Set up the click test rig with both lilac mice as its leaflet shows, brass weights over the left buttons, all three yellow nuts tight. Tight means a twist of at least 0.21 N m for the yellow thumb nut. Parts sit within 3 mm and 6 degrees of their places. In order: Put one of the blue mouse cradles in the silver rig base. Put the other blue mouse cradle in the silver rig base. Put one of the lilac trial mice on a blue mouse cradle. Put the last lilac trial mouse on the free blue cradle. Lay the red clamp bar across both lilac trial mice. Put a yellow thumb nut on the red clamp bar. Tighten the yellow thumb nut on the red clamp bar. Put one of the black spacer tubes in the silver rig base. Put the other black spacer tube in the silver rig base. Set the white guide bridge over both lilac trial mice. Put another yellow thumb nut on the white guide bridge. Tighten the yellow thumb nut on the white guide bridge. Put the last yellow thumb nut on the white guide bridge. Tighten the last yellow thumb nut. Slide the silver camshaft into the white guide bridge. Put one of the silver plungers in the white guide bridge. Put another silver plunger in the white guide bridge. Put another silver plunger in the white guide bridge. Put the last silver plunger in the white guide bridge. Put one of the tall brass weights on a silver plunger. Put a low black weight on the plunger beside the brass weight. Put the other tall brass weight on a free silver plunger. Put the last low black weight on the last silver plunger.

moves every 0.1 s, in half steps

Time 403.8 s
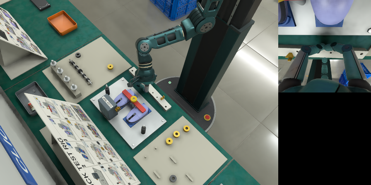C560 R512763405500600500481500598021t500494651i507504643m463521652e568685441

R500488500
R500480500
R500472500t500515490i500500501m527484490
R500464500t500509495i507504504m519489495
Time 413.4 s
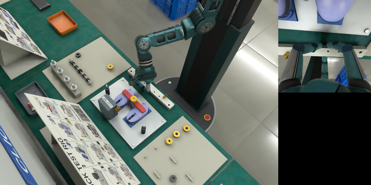C560 R512760406500600500474500596030t500483648i514508650m468519653e568685441

R500464500
R500464500
R500470500
R500482500
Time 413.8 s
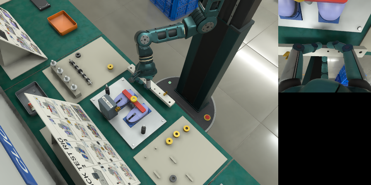C560 R512753406500600500474500597030t500483648i514508650m468519653e570685441

R500492500
hold
hold
R498486494498492501500
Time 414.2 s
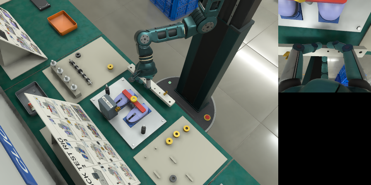C560 R512753406500600500473500596030t500483648i514508650m468519653e570685441

R495472488498482504500
R492470481497468505500
R491474476497456505500
R489478475496448508500
